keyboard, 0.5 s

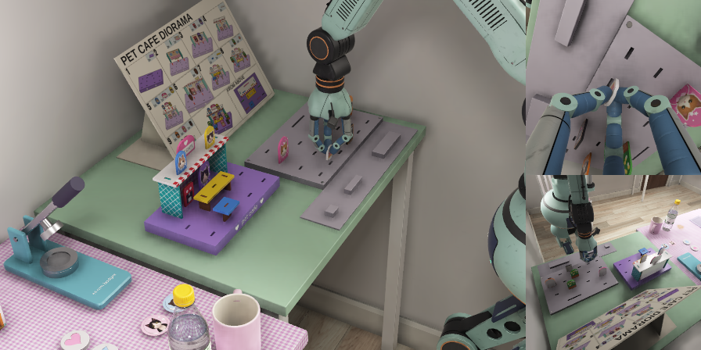R 111 937 1455, 0 100 0, -86 0 50, 0, tips 0 -10 146, 6 4 146, -5 4 147. Base. Camera 981, -2 57 82, 100 4 0

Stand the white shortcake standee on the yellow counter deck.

> a71 r46 s45 i1 j3 z26
